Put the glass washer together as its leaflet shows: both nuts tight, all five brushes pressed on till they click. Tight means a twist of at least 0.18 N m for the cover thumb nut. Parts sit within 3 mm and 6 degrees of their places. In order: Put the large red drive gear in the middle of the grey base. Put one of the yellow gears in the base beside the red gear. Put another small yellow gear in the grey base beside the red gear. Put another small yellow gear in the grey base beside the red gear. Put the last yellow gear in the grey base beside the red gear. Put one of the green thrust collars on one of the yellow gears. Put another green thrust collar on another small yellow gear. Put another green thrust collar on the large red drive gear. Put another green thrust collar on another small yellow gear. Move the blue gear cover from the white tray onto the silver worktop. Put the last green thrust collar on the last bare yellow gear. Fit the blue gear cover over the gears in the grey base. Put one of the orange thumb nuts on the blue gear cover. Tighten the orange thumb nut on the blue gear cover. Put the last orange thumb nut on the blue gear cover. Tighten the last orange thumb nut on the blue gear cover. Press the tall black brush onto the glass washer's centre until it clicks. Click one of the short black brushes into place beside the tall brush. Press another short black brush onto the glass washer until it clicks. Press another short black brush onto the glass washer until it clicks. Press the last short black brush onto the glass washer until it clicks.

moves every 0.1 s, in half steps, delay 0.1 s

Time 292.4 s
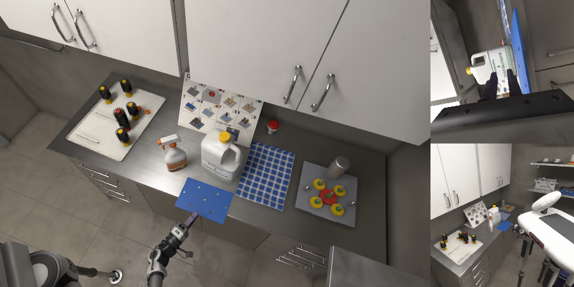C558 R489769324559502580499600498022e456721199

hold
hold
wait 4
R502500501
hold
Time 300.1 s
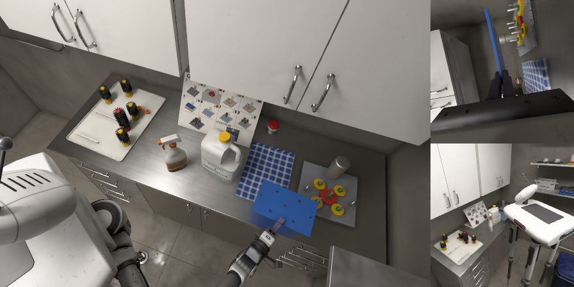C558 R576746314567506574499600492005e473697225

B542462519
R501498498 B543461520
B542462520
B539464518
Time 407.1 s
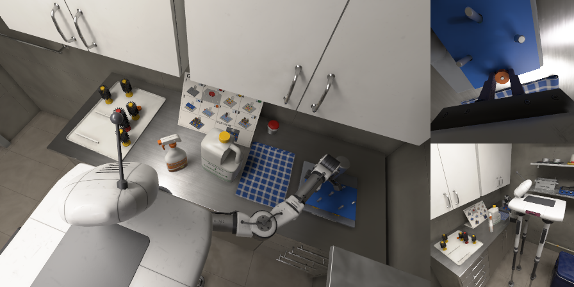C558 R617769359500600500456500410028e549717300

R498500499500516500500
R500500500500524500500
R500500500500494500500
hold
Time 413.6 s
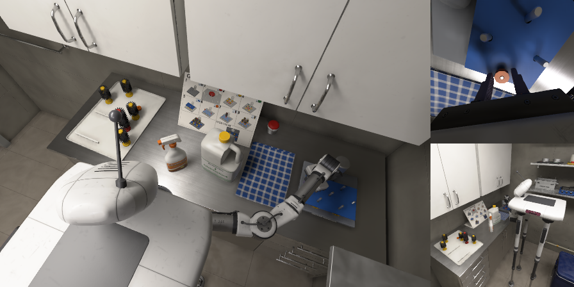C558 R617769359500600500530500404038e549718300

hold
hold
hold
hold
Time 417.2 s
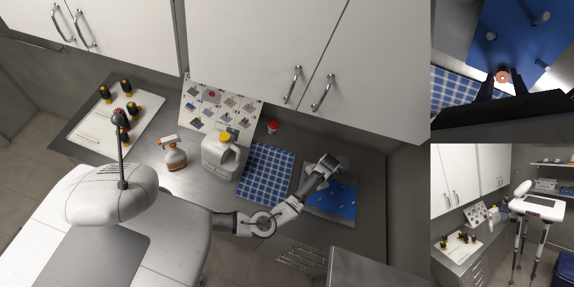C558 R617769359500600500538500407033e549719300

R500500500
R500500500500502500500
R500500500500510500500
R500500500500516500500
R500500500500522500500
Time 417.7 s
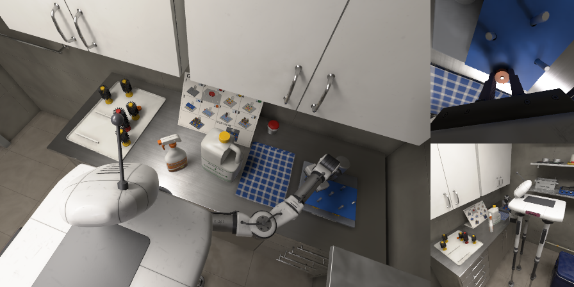C558 R617769359500600500537500407027e549719300

R500500500500524500500
R500500500500524500500e500494500
R500500500500520500500
hold
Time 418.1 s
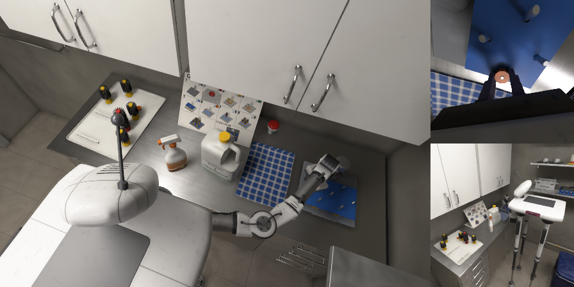C558 R617769359500600500524500403029e549719300

R500500500500508500500
hold
hold
hold
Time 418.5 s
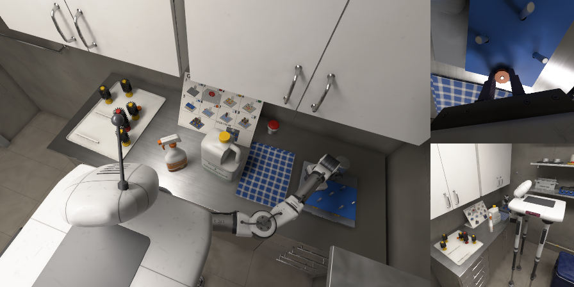C558 R617769359500600500520500402029e549719300

R502500501500502500510
hold
hold
hold
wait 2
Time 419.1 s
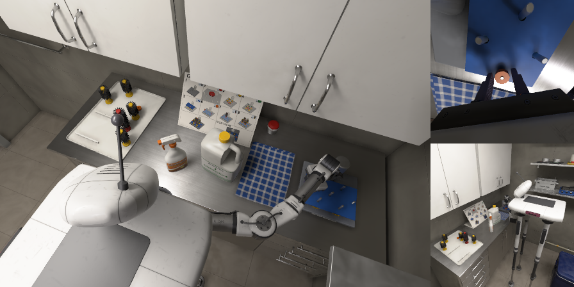C558 R617769359500600500519500402039e549719300

hold
R498498499
hold
hold
hold
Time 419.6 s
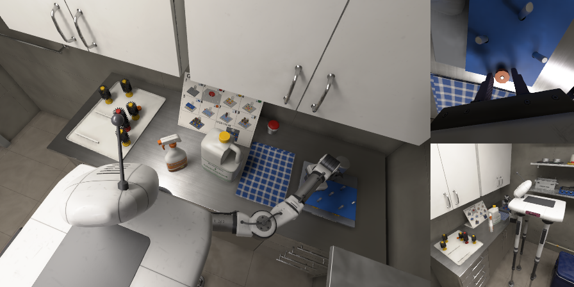C558 R617769359500600500519500402039e549719300

R499474502e498480499
R496450507500502500503e500468506
R480444528499508498500e500466508
R459462549497514497500e499480510
R441470571495520496500e500482516
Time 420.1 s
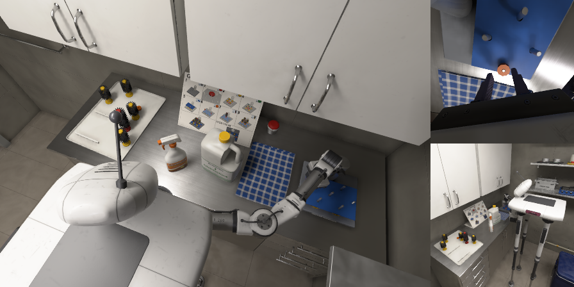C558 R615762361501600500516500401039e548714301

R431476583494524498500e500482531
R425478589494526498500
R423482591494526498500
R423480589495526496500
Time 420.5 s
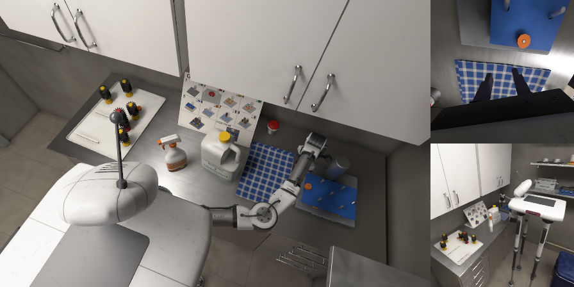C558 R602757377502600496501496400042e548710306

R425480589495526496500e496486559
R425480589495528496500e493480569
R425482591494528498500e488482573
R423482589494526498500e485486577
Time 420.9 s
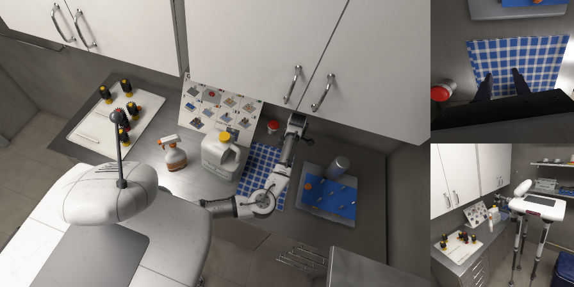C558 R586753395504600492482492402042e547707318

R429480584495524496500e482482580
R441484569495520496500e480478565
R457490550496514499500e480474548
R478494527498508499500e487480525
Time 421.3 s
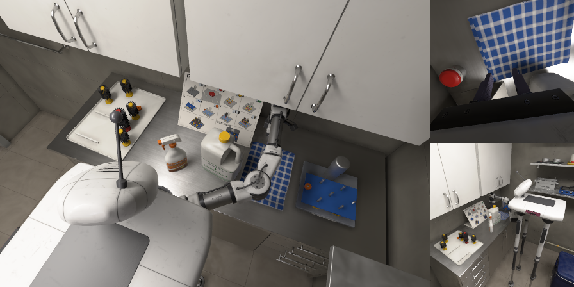C558 R572749411504599487465489407042e544704333

hold
hold
hold
hold
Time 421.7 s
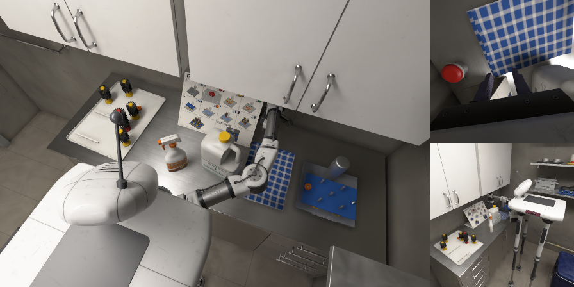C558 R569748414504599486462488408042e542701336

Re498490499
Re494472500
R499500502e487454501
Re483448501
Re481448503
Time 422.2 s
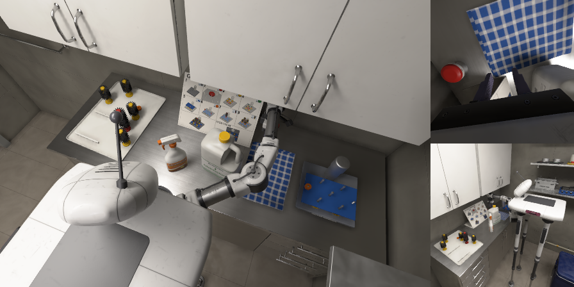C558 R569749415504599486462488408042e541696336

Re480452505
hold
hold
Re496494499
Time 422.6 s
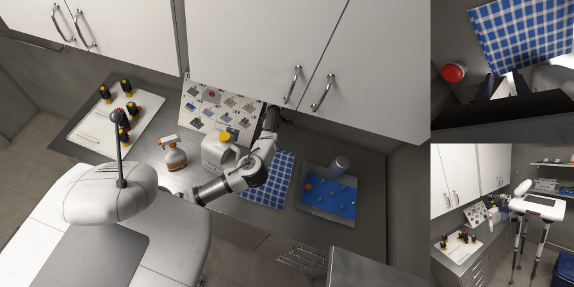C558 R569748415504599486462488408042e537688337

hold
hold
R498500499
hold
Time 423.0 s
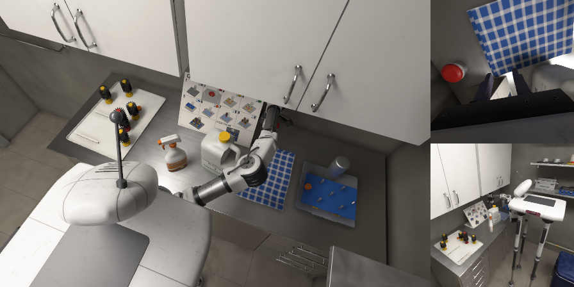C558 R569748415504599486462489408042e537687337

B500503501
B499507502
B499513503
B498518503
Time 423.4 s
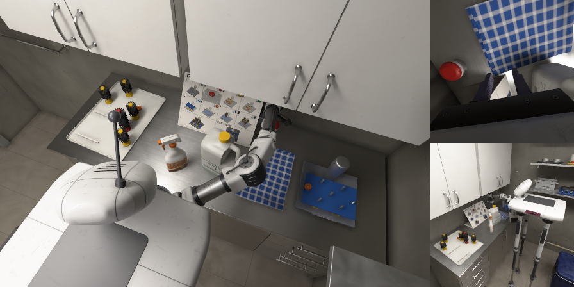C558 R567749415504599486462488408042e536687338

B498523504
B497526505
B497530507
B497534508
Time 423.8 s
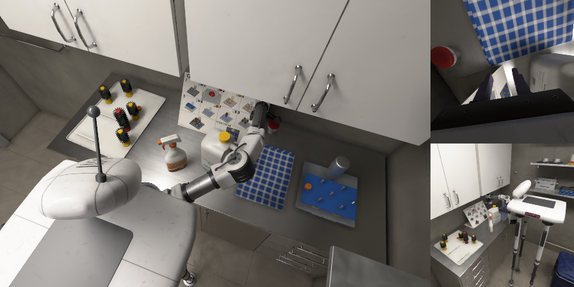C558 R556748419504599486463488408042e526687341

B497538508
B496540508
B496542509
B496544510
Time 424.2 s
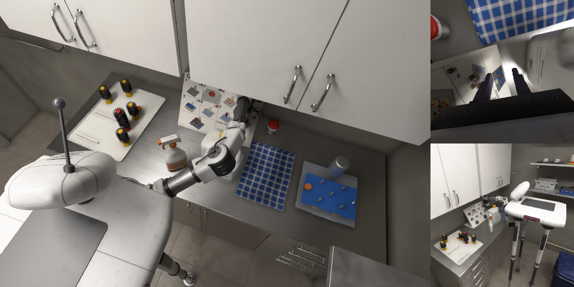C558 R536748425504599486465488407042e510687346

B496546510
B495547510
B495547510
B495546510
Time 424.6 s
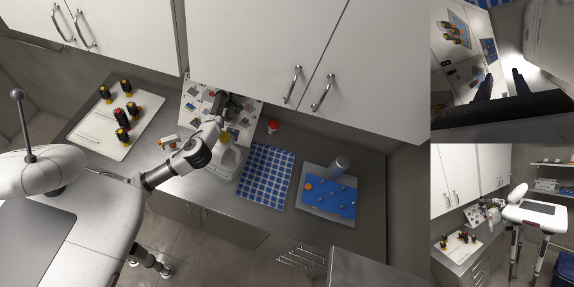C558 R516748431504599486468488406042e489687352

B496545509
B496544509
B496542509
B496540509
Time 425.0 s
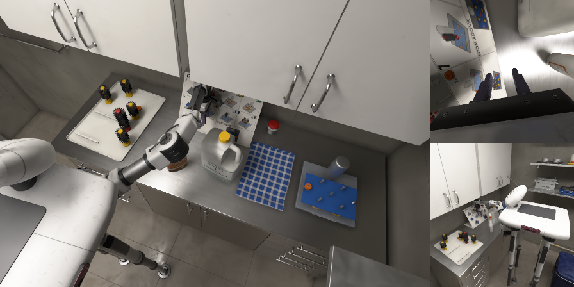C558 R491748438505599486471488405042e469687358

B496537508
B497534507
B497530506
B498526506
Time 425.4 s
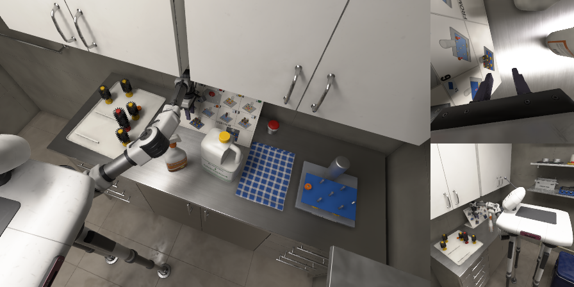C558 R472748443505599487473488405042e451687362

B498522505
B498517504
B499513502
B499508501
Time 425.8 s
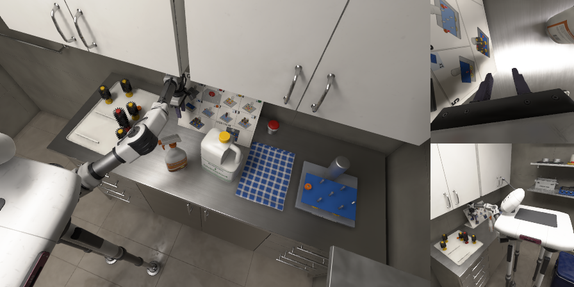C558 R461748445505599487474488404042e440687364

hold
hold
hold
hold
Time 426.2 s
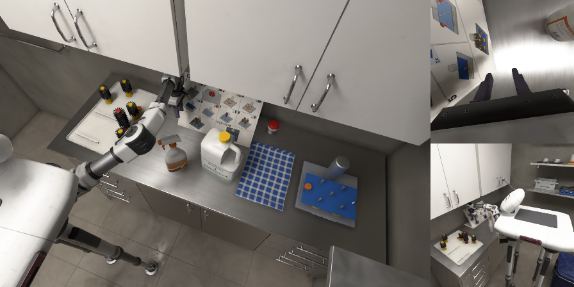C558 R460748445505599487474488404042e438687364

hold
hold
hold
R485502510500510500500e500510506
R464504523501520498500e500520516
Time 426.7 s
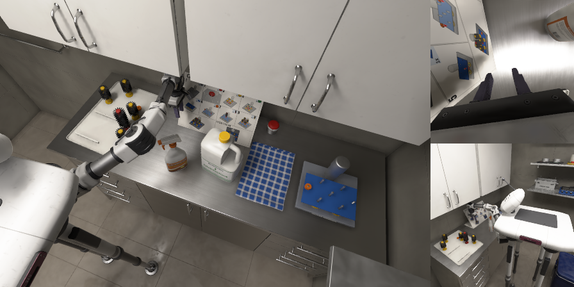C558 R460748445505599487474488404042e438687364

R446508537503530497500e492516527
R436510542503536497500e483504531
R431510545503540497500e477500539
R429510547503540497500e476502543
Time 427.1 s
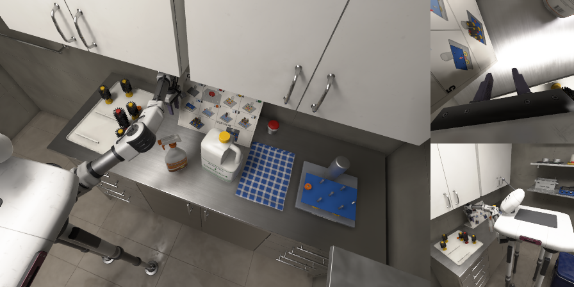C558 R452750450505599487459490409042e437689369

R431510547503540497500e474504541
R431510545503540497500e473504544
R432512543502542499500e470504539
R435514540502542499500
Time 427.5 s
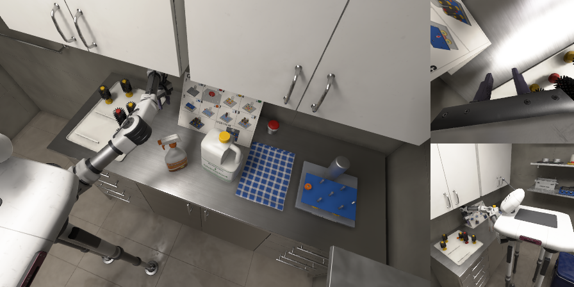C558 R436752461503599488433493426042e431690377

R440514537501540496500
R441516533501540496500
R444518528501540496500
R447520525501540498500e477504525
